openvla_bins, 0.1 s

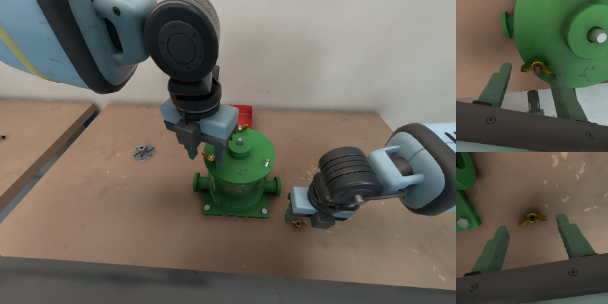R 190 171 426, 0 64 77, 99 9 -7, 62. L -44 11 337, 0 64 77, 91 32 -26, 52. Base. Camera 483, 0 -64 -77

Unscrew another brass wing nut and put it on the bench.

128 128 128 128 128 128 143 130 126 132 128 128 127 55 128 128 128
